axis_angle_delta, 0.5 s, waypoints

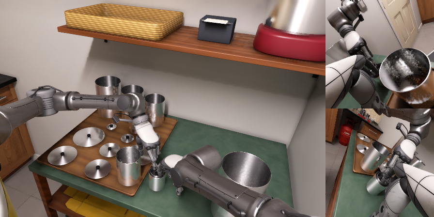R 562 45 78, 0 7 -100, 7 99 7, 57, tips 10 1 134, 16 102 135, 7 47 80, -11 43 71. L 572 181 78, -1 -7 -100, 7 99 -7, 58, tips 10 0 134, 16 -102 135, 7 -47 80, -11 -44 71. Base. Camera 153 -344 733, 58 62 -52, 75 -66 5

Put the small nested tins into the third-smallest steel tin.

right position: 0.0 -0.1 -2.4; rotation: 0.02 -0.74 -0.67 0.1; gripper: 4.2; thumb: 0.0 -0.1 0.0; index: 0.0 -0.9 0.1; middle: 0.0 0.0 0.0; ring: 0.0 0.0 0.1
left position: 0.1 0.1 -2.3; rotation: 0.39 -0.86 0.34 0.3; gripper: 4.3; thumb: 0.0 0.0 0.0; index: 0.0 1.0 0.2; middle: 0.0 0.0 0.0; ring: 0.0 0.0 0.0
base: 0.0 0.0 0.0
